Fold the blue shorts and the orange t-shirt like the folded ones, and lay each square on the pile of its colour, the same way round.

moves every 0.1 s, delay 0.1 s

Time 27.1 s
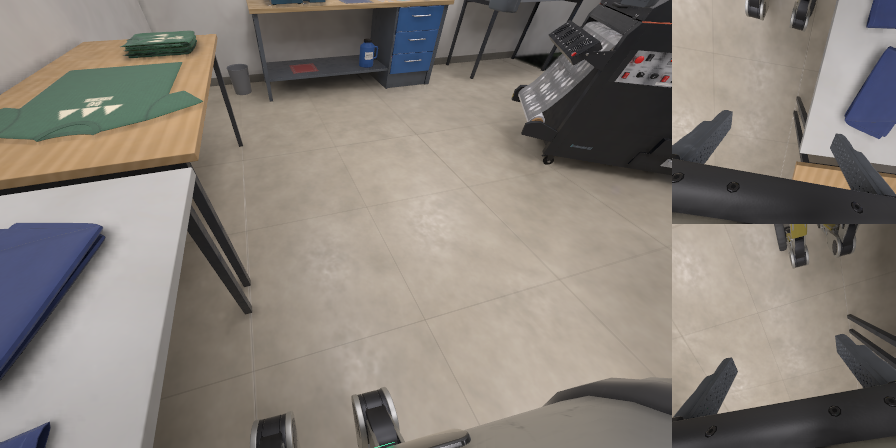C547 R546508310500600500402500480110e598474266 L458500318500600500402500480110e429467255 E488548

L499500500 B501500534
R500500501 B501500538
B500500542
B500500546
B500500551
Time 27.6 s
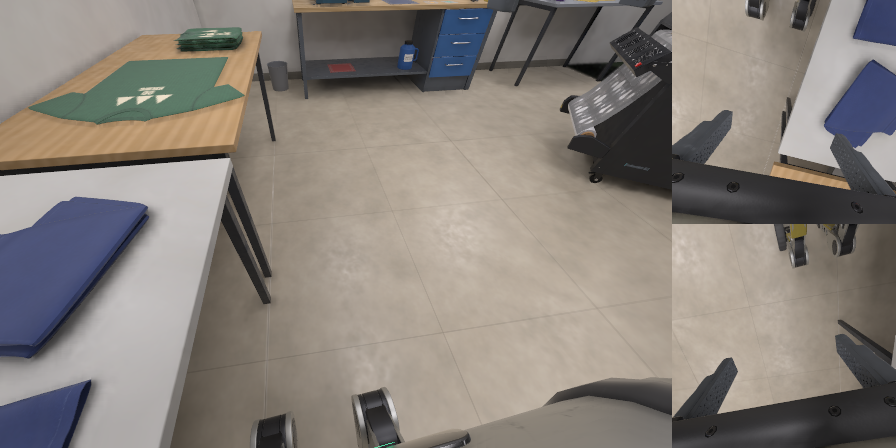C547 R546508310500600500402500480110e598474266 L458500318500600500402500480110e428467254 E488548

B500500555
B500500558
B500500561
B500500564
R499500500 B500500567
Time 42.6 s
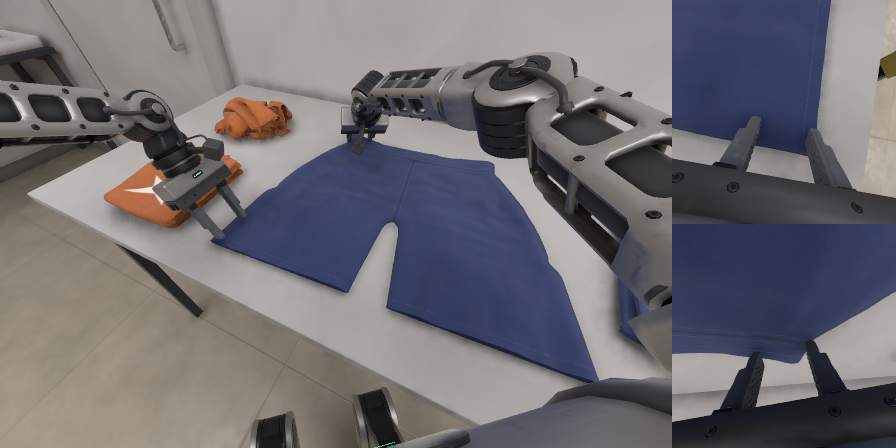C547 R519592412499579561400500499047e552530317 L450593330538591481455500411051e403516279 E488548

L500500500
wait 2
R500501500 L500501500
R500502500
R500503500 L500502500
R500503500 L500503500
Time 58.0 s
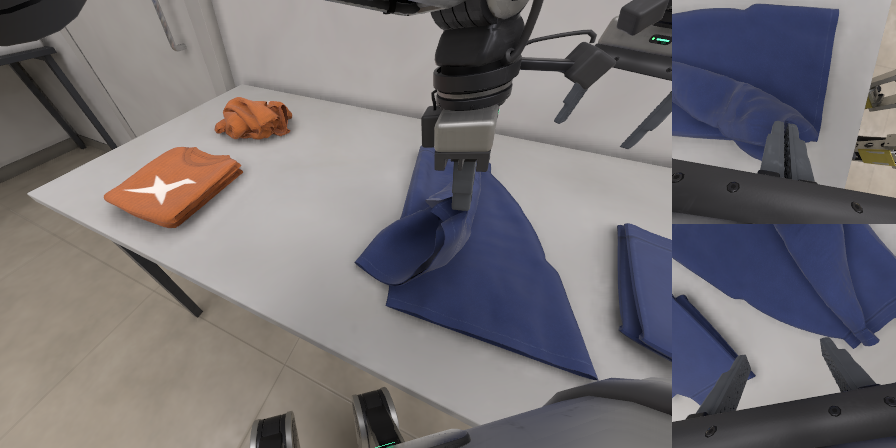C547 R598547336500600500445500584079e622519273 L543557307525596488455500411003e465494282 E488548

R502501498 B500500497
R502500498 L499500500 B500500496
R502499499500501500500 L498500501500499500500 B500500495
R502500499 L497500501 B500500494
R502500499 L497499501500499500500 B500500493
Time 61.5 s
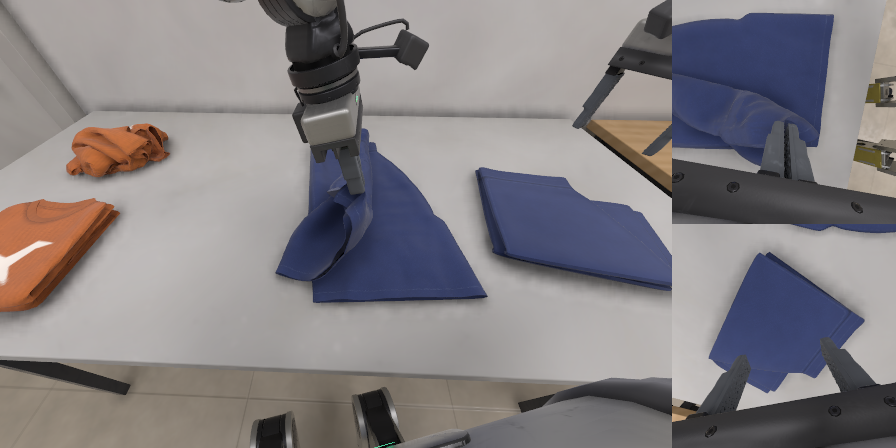C547 R603547332500600500448500586079e624522269 L508557316528596497490500400003e435485278 E488548

R501500500 L483500501500495500500 B500500476
L483500500500495500500 B500500476
R500500500500501500500 L484499499500495500500 B500500475
R500500500 L484499499500495500500 B500500475
L484500499500495501500 B500500475
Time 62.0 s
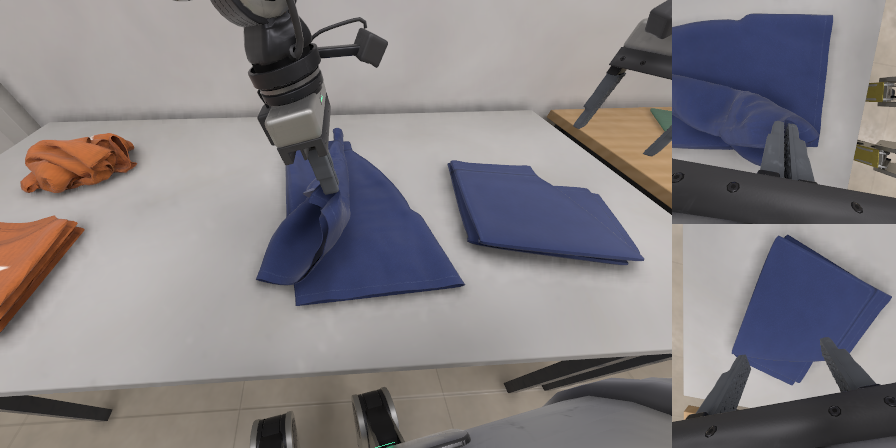C547 R603547332500600500449500586079e624522271 L499557316528596500499500400003e428484275 E488548

L484500499500495500500 B500500475
L484500499500495500500e489495491 B500500475
L483500498500495500500e490494490 B500500476
L483500498500495500500 B500500476
L483500497500496500500 B500500476
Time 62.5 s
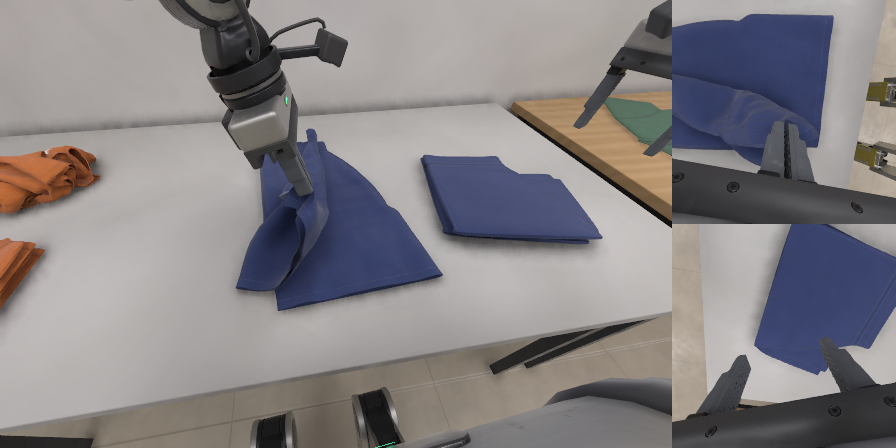C547 R603547332500600500449500586079e624522270 L490557315528596503509500400003e421482270 E488548

L484500497500496500500 B500500475
L484500497500495501500 B500500476
L485500497500495501500 B500500476
R499500500 L485500497500495500500 B500500476
L484500496500495500500 B500500477
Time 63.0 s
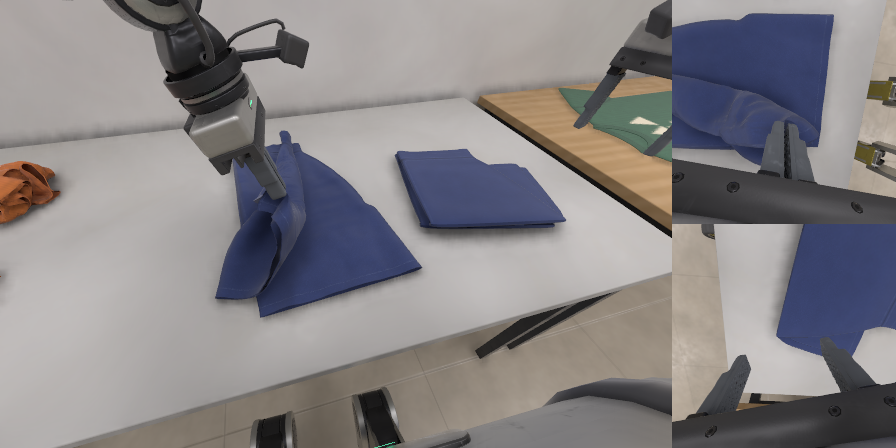C547 R603547332500600500449500586079e624522271 L481557313527596505518500402003e415481266 E488548

R499500501 L484499496500495500500 B500500477
R499500501500499500500 L485500495500496500500 B500500477
L485500495500496500500 B500500478
L486500495500496500500 B500500479
R499499501 L486500495500495500500 B500500479
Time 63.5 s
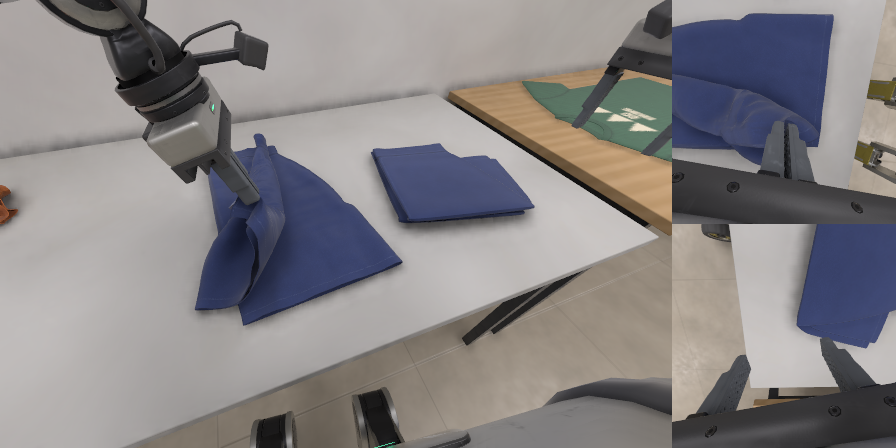C547 R602547332500600500448500586079e624522270 L472557311527596508527500404003e408480260 E488548

L486500495500495500500e493497489 B500500479
L487500495500496500500e494497489 B500500479
R500501500 L487500495500496500500 B500500480
R499501501 L488500495500496500500 B500500481
L488500495500496501500 B500500482
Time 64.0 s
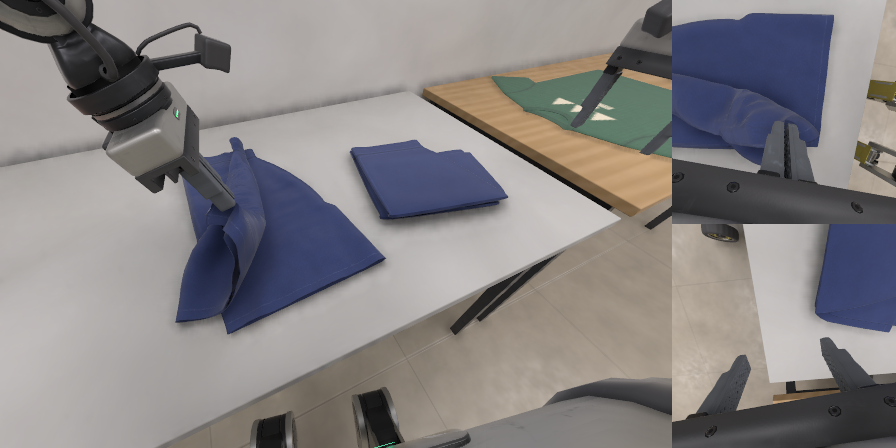C547 R602547332500600500448500586079e624522270 L465557308526596510535500406003e403479253 E488548

R499500501 L488500495500496501500 B500500482
R499500501 L488500494500497500500 B500500482
L489500494500497500500 B500500483
R499500501500499500500 L490499495500496500500 B500500484
R499500501 L490500495500496500500 B500500485
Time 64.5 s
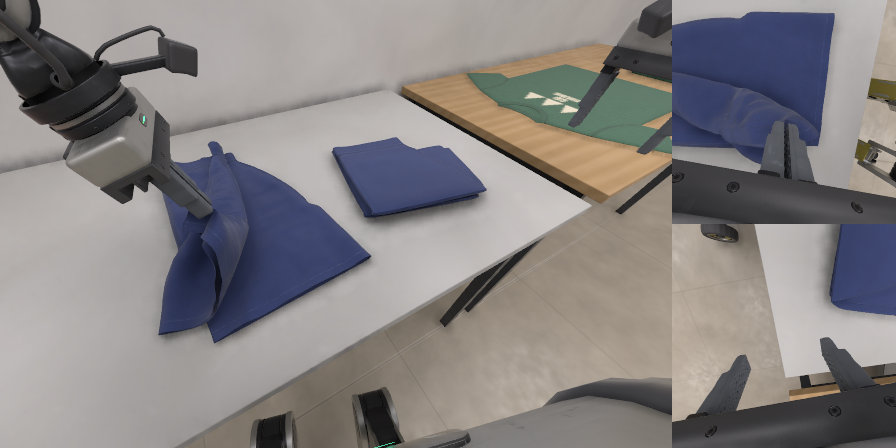C547 R602547333500600500448500585079e624521271 L458557305525596512542501409003e399480248 E488548

R498500501 L490500495500497500500 B500500485
L491500495500497500500 B500500486
R499500501 L492500495499497500500 B500500487
R499500501 L492500495500498500500 B500500487
R498500501500499500500 L492500495500498500500 B500500488
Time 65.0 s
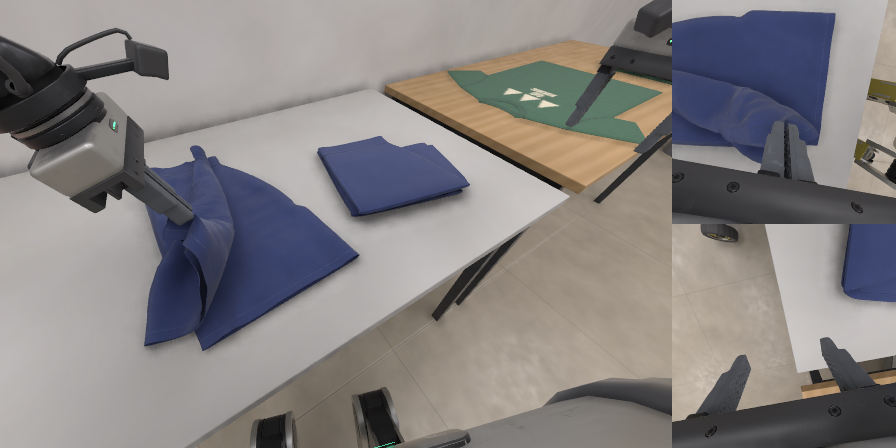C547 R601547333500600500448500585079e623521272 L454557302524596513547500412003e396480243 E488548

R498500501 L493500496500497500500 B500500489
R498500502 L493500496500497500500e499498492 B500500490
L494500496500498500500 B500500491
R499500501 L494500496500498500500 B500500492
R498500501 L495499497 B500500492
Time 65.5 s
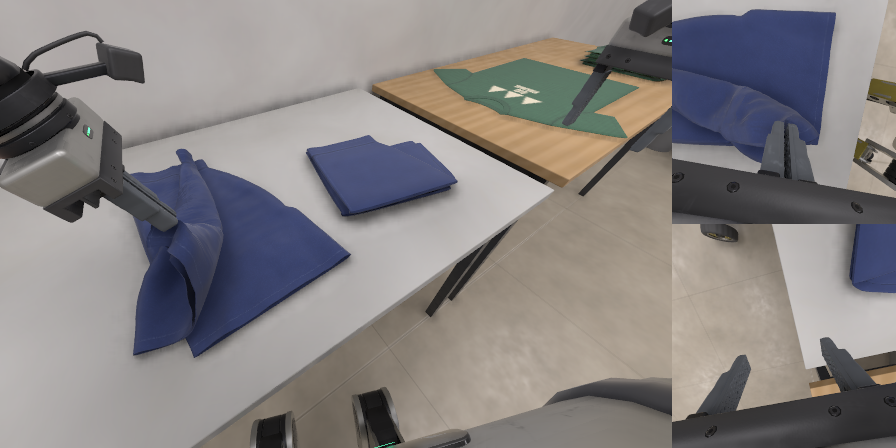C547 R600547334500600500447500585079e623521272 L450557300524596514551500414003e394481239 E488548

R498500501500499500500 L495500497500498500500 B500500493
R499500501 L496500497 B500500494
R498500502 L496500497500499500500 B500500495
L497500497500499501500 B500500496
R498500501 L497500498 B500500497
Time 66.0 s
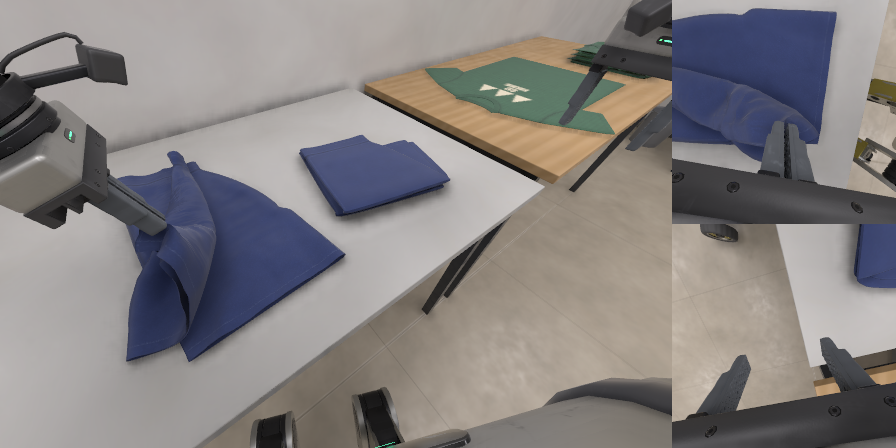C547 R599547335500600500446500584079e623520273 L448557298523596515553500415003e392481236 E488548

R498499501500499500500 L498500498500499500500
R498499502e499494500 L498500499 B500500499
R499500502e499496501 L498500499
R500500501e500500500
R499501500 L499500499500499500500
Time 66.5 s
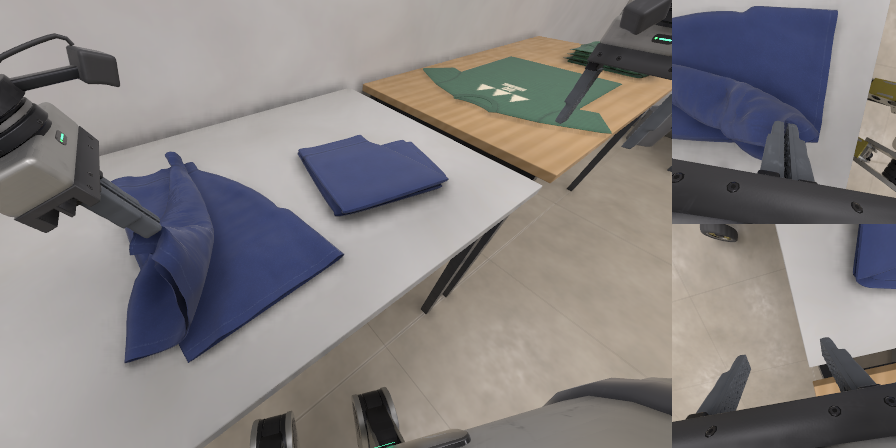C547 R598547336500600500445500584079e622519273 L446557297523596515554500416003e392482235 E488548

R499500500
hold
hold
E502500
E518500
E545500
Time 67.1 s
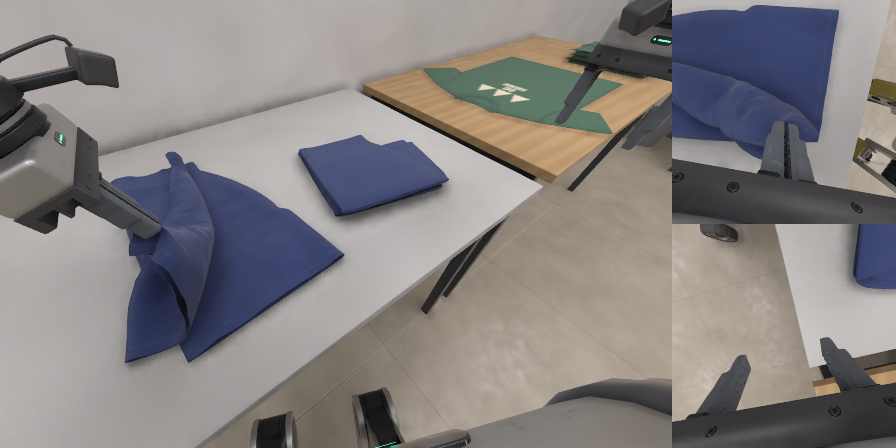C547 R600547334500600500447500585079e623519271 L448557298523596515553500415003e392482237 E489548

E570500
E579500
E566500
hold
hold
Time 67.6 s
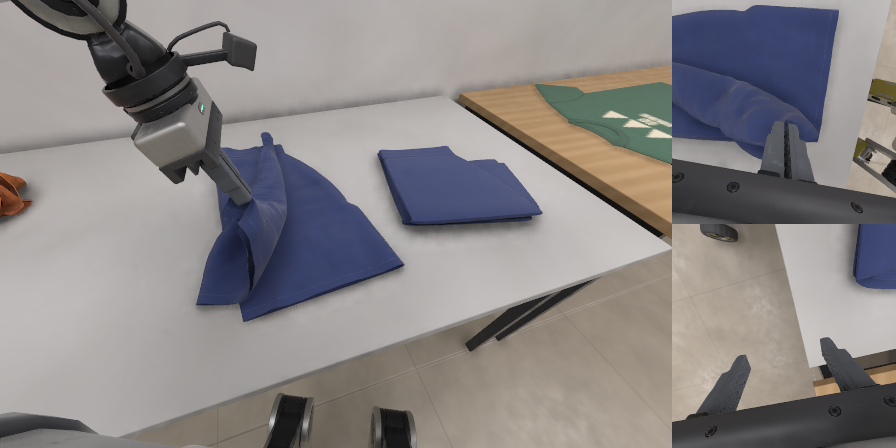C547 R630547294500600500479500598079e630519227 L474557312527596506522500402003e401482273 E509548

hold
hold
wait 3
L501500500500500501500
L503500500500500502500e504501505
L507500500499500503500e509500510
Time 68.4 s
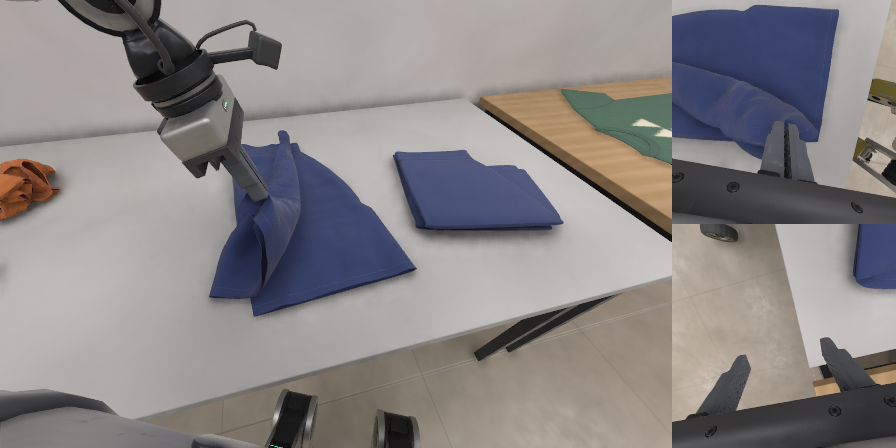C547 R631547292500600500481500598079e630519225 L476557313526596506519500402003e403482276 E510548

L510501501498499505500e515496513
L514501501498499507500e522494516
L517501501499500508500e526495518
L518502501499500509500e529497520
L519503502498499509500e531498520
